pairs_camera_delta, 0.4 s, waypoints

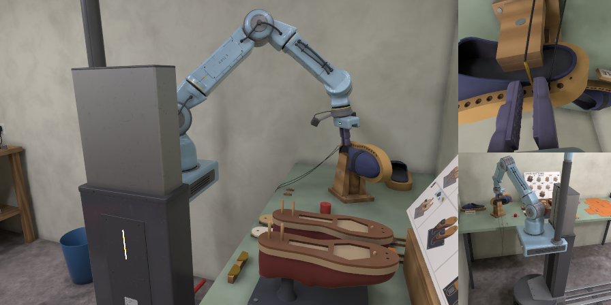R 400 -39 1058, 19 96 21, -13 -18 97, 12. Base. Camera 1222, -2 -97 -24

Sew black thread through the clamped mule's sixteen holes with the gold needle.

position x=+23 y=-23 z=+2 rotation rx=+1.0 ry=-1.5 rz=+3.9 | base forward=+0 left=+0 turn_left=+0.0
